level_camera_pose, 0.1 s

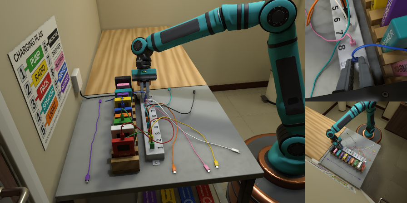R -56 541 918, 2 80 -60, -100 -3 -8, 11. Base. Camera 1399, -2 53 85, 100 4 0
R486635479502580440400497492011 B500500500

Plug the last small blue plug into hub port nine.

R486636479502580440400497492022
